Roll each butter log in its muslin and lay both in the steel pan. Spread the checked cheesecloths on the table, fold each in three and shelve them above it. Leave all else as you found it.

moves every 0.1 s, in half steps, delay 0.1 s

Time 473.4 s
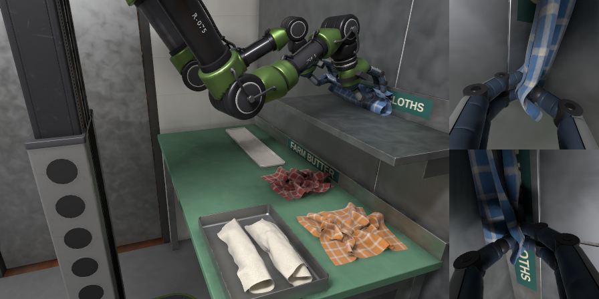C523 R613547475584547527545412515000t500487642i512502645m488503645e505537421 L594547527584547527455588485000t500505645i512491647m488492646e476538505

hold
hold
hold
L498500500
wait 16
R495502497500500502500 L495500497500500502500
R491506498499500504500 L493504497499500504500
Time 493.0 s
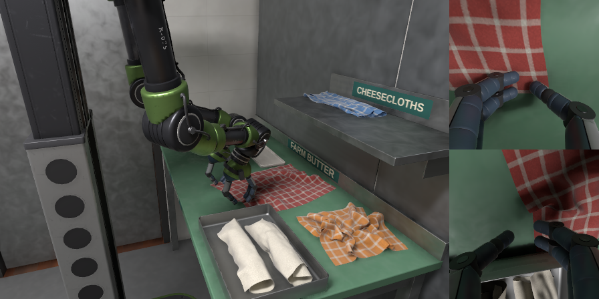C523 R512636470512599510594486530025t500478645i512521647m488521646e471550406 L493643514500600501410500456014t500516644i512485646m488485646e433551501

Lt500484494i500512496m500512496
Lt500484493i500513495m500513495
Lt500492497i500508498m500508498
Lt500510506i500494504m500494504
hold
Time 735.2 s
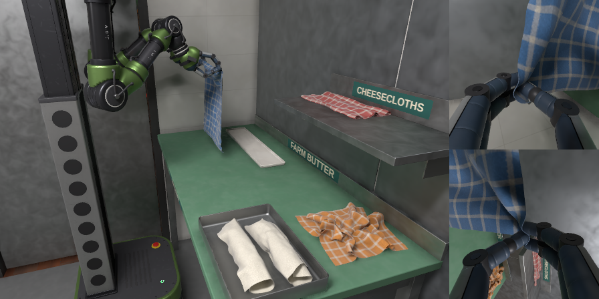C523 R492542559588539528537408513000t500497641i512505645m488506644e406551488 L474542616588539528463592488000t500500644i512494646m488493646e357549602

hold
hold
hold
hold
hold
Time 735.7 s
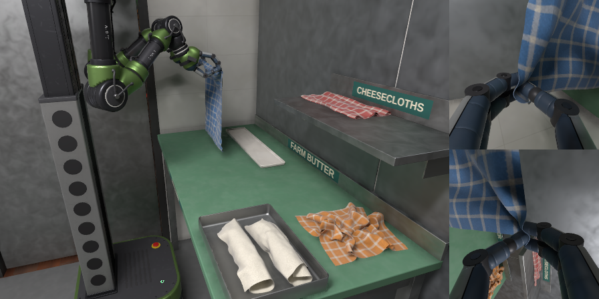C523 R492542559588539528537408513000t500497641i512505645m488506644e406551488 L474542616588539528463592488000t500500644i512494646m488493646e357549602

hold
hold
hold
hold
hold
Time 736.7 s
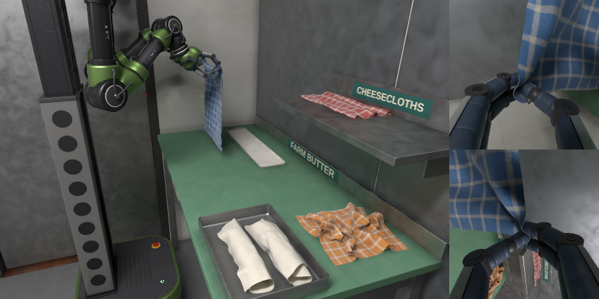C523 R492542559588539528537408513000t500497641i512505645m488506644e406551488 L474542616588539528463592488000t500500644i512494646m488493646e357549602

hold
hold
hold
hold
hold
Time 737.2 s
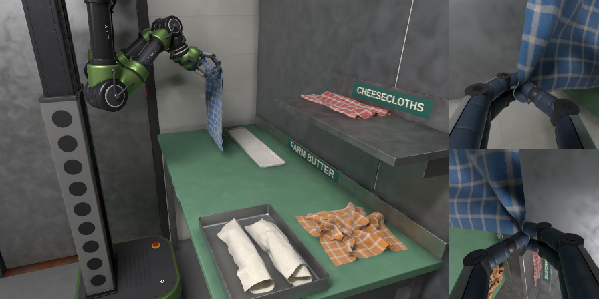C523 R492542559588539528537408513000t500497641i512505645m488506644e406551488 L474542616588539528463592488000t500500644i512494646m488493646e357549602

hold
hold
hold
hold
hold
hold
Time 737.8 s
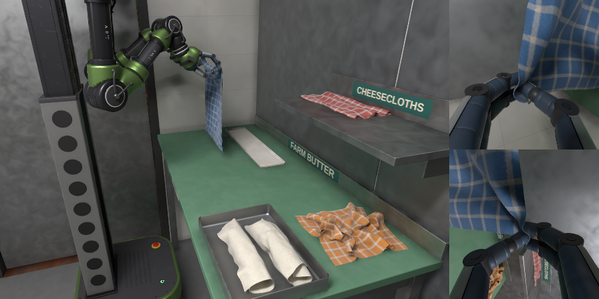C523 R492542559588539528537408513000t500497641i512505645m488506644e406551488 L474542616588539528463592488000t500500644i512494646m488493646e357549602

hold
Rm500489495
hold
hold
Rt500512494i500488494
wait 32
R500500500 L500498500
R509496502 L509496504
R520494506 L520494508
R537492510 L536492513
R549490516 L549490516
R557490518 L557490518
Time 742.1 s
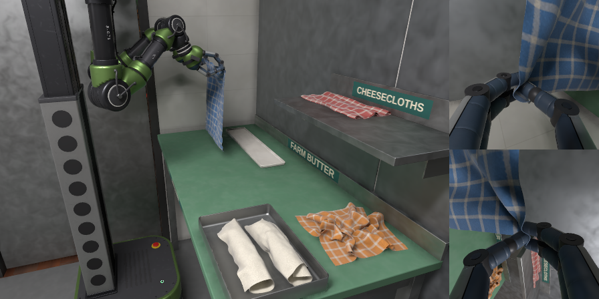C523 R496541560588539528537408513000t500497641i512505645m488506644e407551490 L478541617588539528463592488000t500500644i512494646m488493646e362550601

R560490519 L559490517
R559492517 L559492517
R557494518 L557494518
R555496518 L557496518
R555496518 L555496518
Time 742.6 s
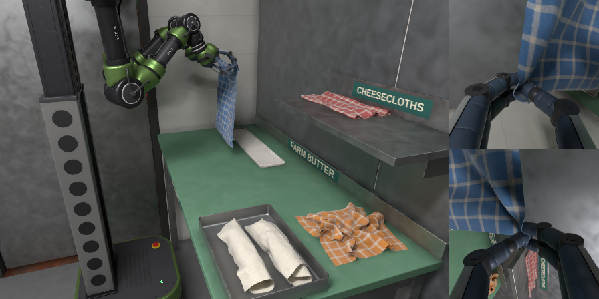C523 R509540564587539528537408513000t500497641i512505645m488506644e416551500 L491540621588539528463592488000t500500644i512494646m488493646e376551602

R557496518 L558496520
R557498518500500502500 L557498518
R557502518 L557502518498500502500
R557504518501500504500 L557504518
R557506518499500504500 L557506518499500504500
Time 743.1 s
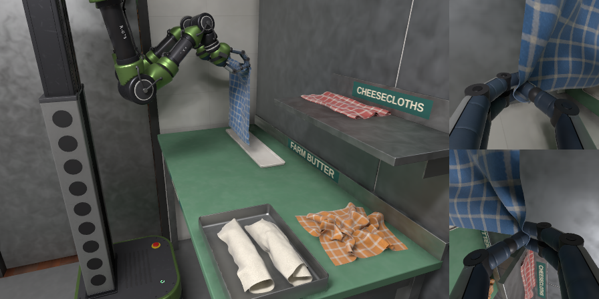C523 R522540569587540528538408513000t500497641i512505645m488506644e425550508 L504540626587540528462592487000t500500644i512494646m488493646e389551603

R557508518 L557508518499500504500
R557512518499500504500 L555512518499500504500
R555514516 L553514519499500504500
R546512514498500502500 L546512514
R535510511498500502500 L535510511
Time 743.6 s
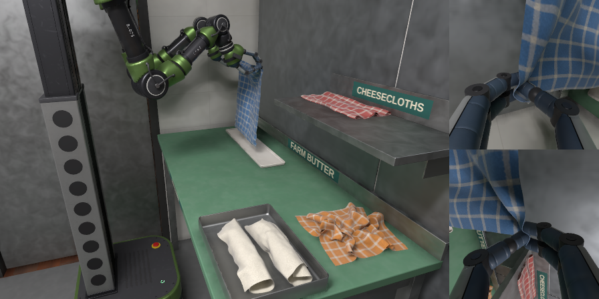C523 R535543573586543528541410513000t500497641i512506645m488506644e434547514 L516543630586543528459590487000t500500644i512494646m488493646e401548605

L520506506
R506502501
hold
R498498498
hold
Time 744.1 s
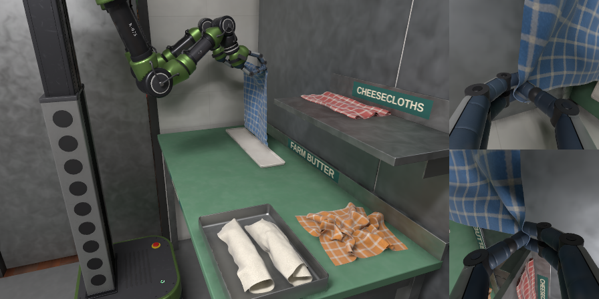C523 R538544574585544528542410514000t500497641i512506645m488506644e437546516 L520544631586543528459590487000t500500644i512494646m488493646e405547606

hold
hold
hold
hold
hold
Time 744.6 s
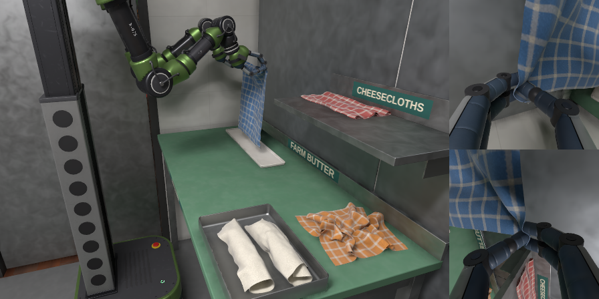C523 R538544574585544528542410514000t500497641i512506645m488506644e438546516 L520544631586544528459590487000t500500644i512494646m488493646e405547606

hold
hold
hold
hold
hold
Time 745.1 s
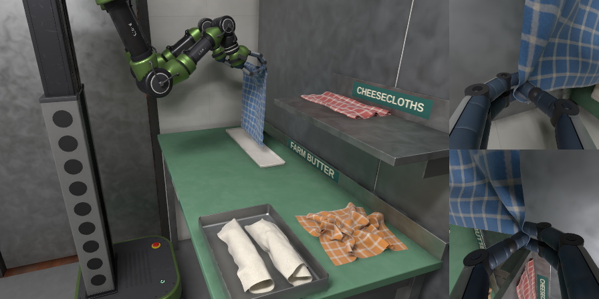C523 R538544574585544528542410514000t500497641i512506645m488506644e438546516 L520544631586543528459590487000t500500644i512494646m488493646e405547606

hold
hold
hold
hold
hold
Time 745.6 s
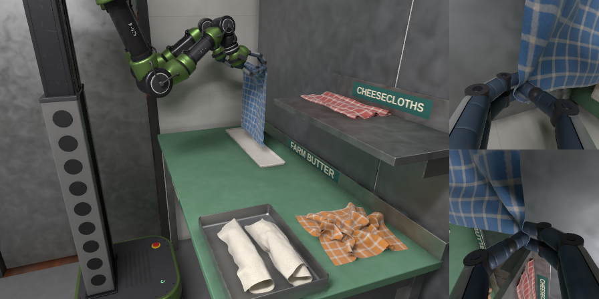C523 R538544574585544528542410514000t500497641i512506645m488506644e438546516 L520544631586543528459590487000t500500644i512494646m488493646e405547606

hold
hold
hold
hold
hold
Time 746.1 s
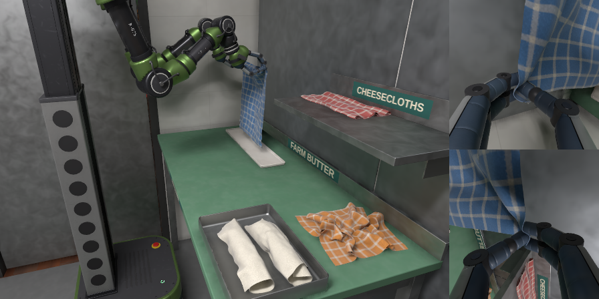C523 R538544574585544528542410514000t500497641i512506645m488506644e438546516 L520544631586543528459590487000t500500644i512494646m488493646e405547606

hold
hold
hold
hold
R485506495 L485504495498500502500
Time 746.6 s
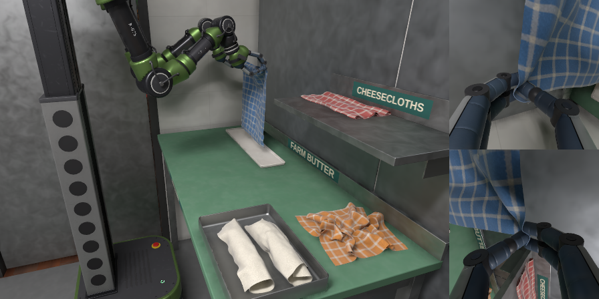C523 R538544574585544528542410514000t500497641i512506645m488506644e438546516 L520544631586543528459590487000t500500644i512494646m488493646e405547606

R469514491500500502500 L469514491
R449526483499500504500 L449526483499500504500
R434534478497500507500 L433534476499500506500
R425540476497500507500 L424540474497500507500
R423544474498500509500 L424544474498500509500
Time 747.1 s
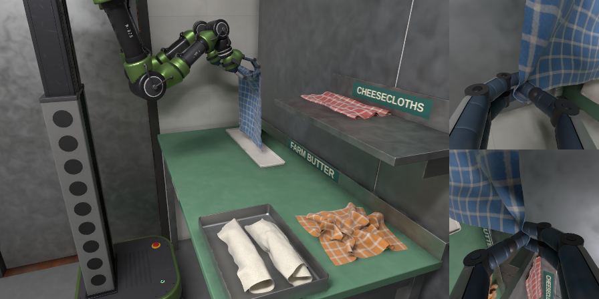C523 R530549571584546527544411515000t500498641i512506645m488506644e432548512 L512549628584546527456589486000t500500644i512494646m488493646e399549605

R424548474498500509500 L427548475496500509500
R427550475496500509500 L429550477496500509500
R429552475496500509500 L429552477496500509500
R429552477496500509500 L429554477498500511500
R429554477498500511500 L431554476498500511500
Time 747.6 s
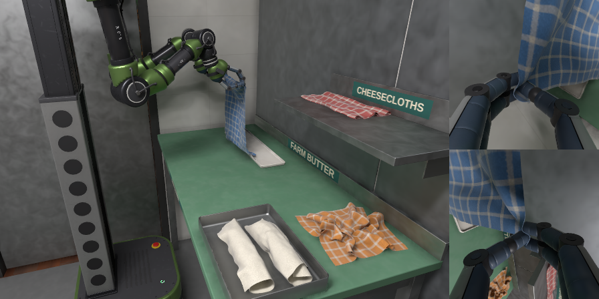C523 R514560566581552526550415517000t500498641i512506645m488506644e420551503 L496560623581552526450585483000t500500644i512493646m488493646e383551602

R429556477498500511500 L434556478496500511500
R432558478496500511500 L436558478496500511500
R434560478496500511500 L438560479496500511500
R438562479496500511500 L438562479496500511500
R438564479496500511500 L440562481496500511500
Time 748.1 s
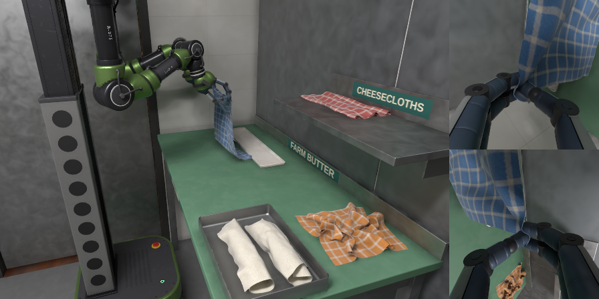C523 R500572561577559525556419518000t500498641i512506645m488506644e409551494 L482572619577559525444580482000t500500644i512493646m488493646e369551601

R438564479496500511500 L438564481496500511500
R438566479496500511500 L440564481496500511500
R438566479496500511500 L440566479496500511500
R438566479496500511500 L440566481496500511500
R438566479496500511500 L440566481496500511500
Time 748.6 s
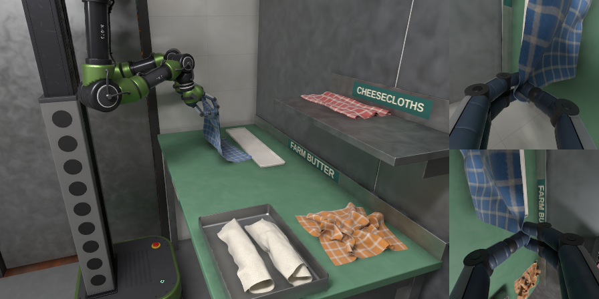C523 R487587557572566523562425520000t500498641i512506645m488506644e402550485 L470587614571566523437575479000t500500644i512493646m488493646e357549601

R440566481496500511500 L443566482496500511500
R442566480497500513500 L442568480496500511500
R442568480497498513500 L445568482496500511500
R442568480497498513500 L443568482494500512500
R442568480496500511500 L445568482494500512500
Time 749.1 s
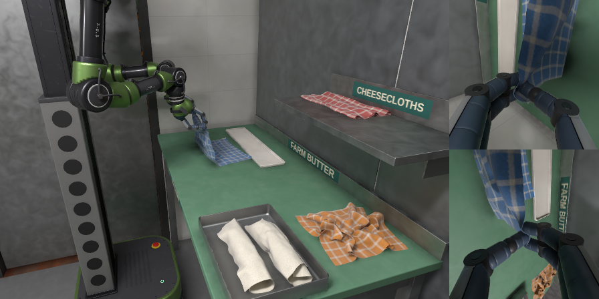C523 R474601553566572521569431523000t500498641i512506645m488506644e398548477 L458601611566572522431569478000t500500644i512493646m488493646e348546601

R442568480496500511500 L445568482496500511500
R443568482496500511500 L445568482496502511500
R445570482497500513500 L445568482496502511500
R445570482497500513500 L447568481495500513500
R445570482497500513500m500488495 L447570481495500513500
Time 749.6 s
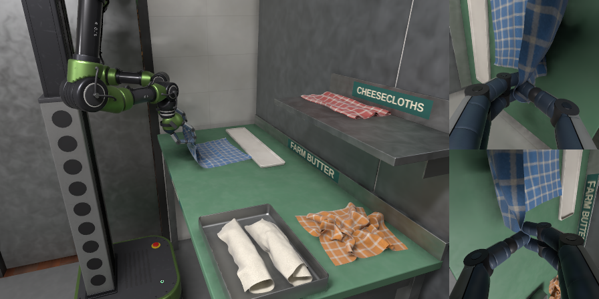C523 R462616549560578519574437524000t500498641i512506645m488506644e396546472 L446616607560578519426563476000t500500644i512493646m488493646e342544603

R445570482497500513500 L447570483497500513500
R442570480497500513500 L447570483496500511500
R444568480497500513500 L447570483496500511500
R442568480496498511500 L445570482494500512500
R445566482496498511500 L447568481496500511500
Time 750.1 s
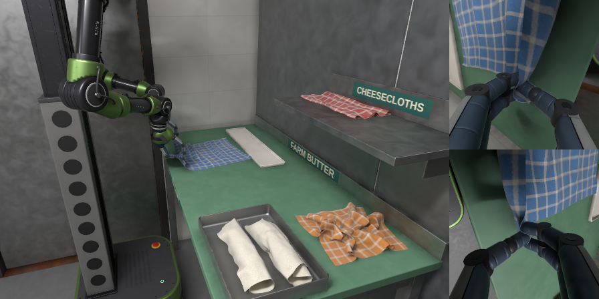C523 R450631545552584516579445526000t500498641i512506645m488505645e398546468 L435632603552583517421555474000t500500644i512493646m488493646e340543605

R453558484498500509500 L454558486496500509500
R465544489498500509500 L464544487497500507500
R478526493 L478526493
R489512496
hold
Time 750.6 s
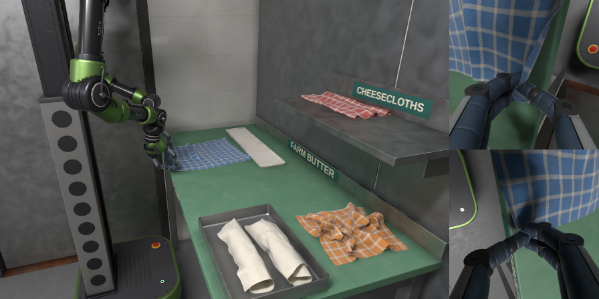C523 R442642542548587515582450527000t500498641i512506645m488506645e401546467 L426642600548586515418550473000t500500644i512493646m488493646e340543608

hold
R500500500
hold
hold
hold
hold
R500500502
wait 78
R502498500502500498500t500509496i500489495m500490496 L500498500t500487492i500513494m500514494
R502496500t500499500i500497498m500498499 L500496500502500498500t500496497i500507497m500507497
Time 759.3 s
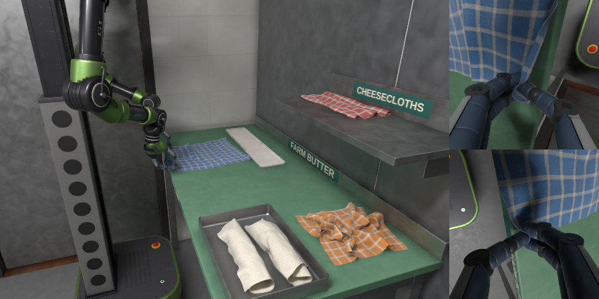C523 R442642542547587515582450527000t500498641i512506645m488506645e401546468 L426642600548586515418550473000t500500644i512493646m488493646e340543608

R502494500501500496500t500490503i500506500m500506501 L498494500501500496500t500512501i500495500m500496500
R500494500501500496500t500488504i500507501m500508502 L498494500503500495500t500510502i500497500m500498500
R500496500503500493500t500483504i500512501m500513502 L498496500501500496500t500519502i500488500m500489500
R498496500t500491502i500507501m500507501 L498496498501500496500t500509502i500495501m500495501
R496496499503500495500t500492500i500508500m500508500 L495498497501500494500t500511500i500490500m500490500
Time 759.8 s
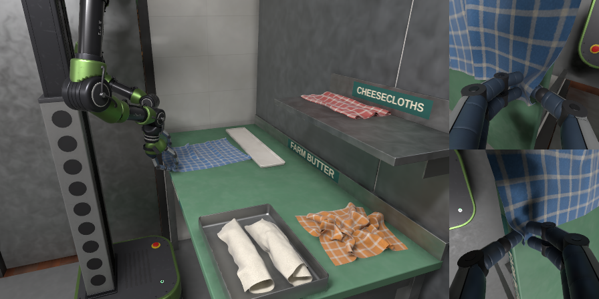C523 R442641542550585516581448527009t500486645i512513646m488513646e401545466 L426641600550585516419552473005t500512645i512489646m488489646e339542609

R491496498503500493500t500497500i500504500m500504500 L489498496503500493500t500503500i500496500m500496500
R483498496503500493500t500495500i500506500m500506500 L476498493503500493500t500506500i500492500m500492500
R474500494503500493500t500496500 L463498490503500493500t500504500i500496500m500496500
R472500494503500493500t500494500i500506500m500505500 L462498488503500493500t500508500i500493500m500493500
R475500497503500493500t500496500 L471500490502500491500t500505500i500497500m500497500
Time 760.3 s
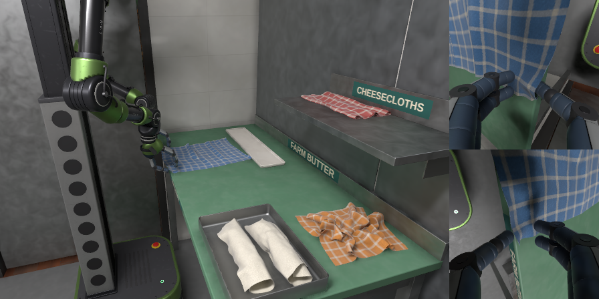C523 R439640542554582518578443526027t500477645i512522646m488522647e403545463 L423641599553583517422556474026t500522646i512479646m488479647e336540614

R484506504502500491500t500494500i500506500m500506500 L485506495502500491500t500506500i500493500m500493500
R494512508503500493500 L493512497502500491500i500495500m500495500
hold
R499504504502500498500 L500506498
hold
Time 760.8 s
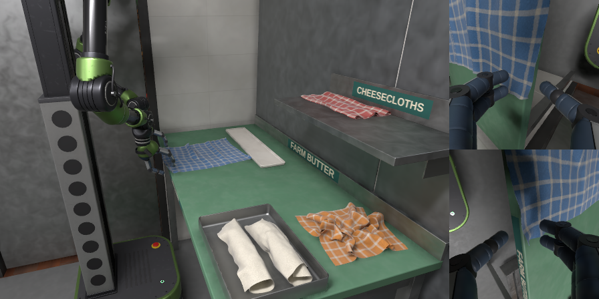C523 R436642542558579519575439524041t500470645i512528646m488528647e408544462 L419642598558579519425561475041t500530646i512471646m488471647e336538622

hold
hold
hold
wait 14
R507512505t500501500m500499500 L501512506t500499500m500501500
R512524510t500504499i500497500m500496499 L504524509i500501500
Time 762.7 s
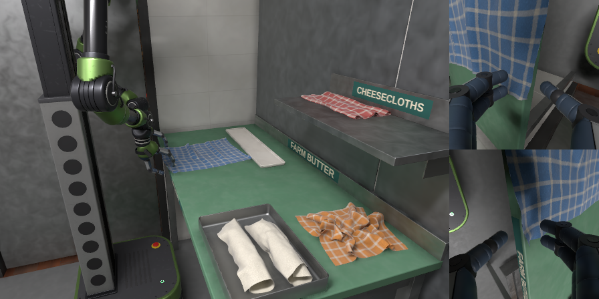C523 R436642543558579519575439524042t500470645i512529646m488529647e409544462 L419642598558579519425561475042t500530646i512471646m488471647e336538623

R512536510t500501500i500501500m500499500 L504534509
R505538505i500499500 L501536504
R500528502 L500526500
R500514500 L500514500
hold
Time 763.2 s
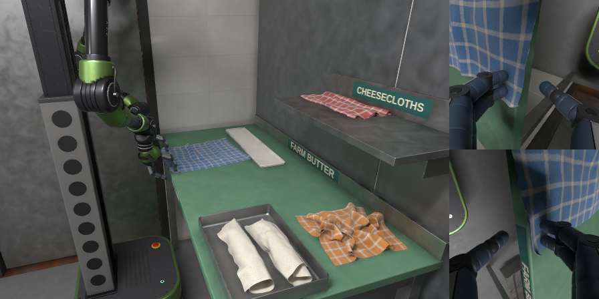C523 R438648544559579519575438524040t500471645i512529646m488529647e408546466 L420648599559579519425562475041t500529646i512471646m488471647e338540619

L500504500
Lm500502500
Rm500498500
R502502500t500502500i500499500 Lt500498500i500501500
Rt500507498i500495499m500494499 L502502502t500493498i500505499m500506499
R504500501t500501500i500499500m500499500 L504500501t500497500i500505500m500505500
R504500501t500506498i500494499m500493498 L504500501m500505500
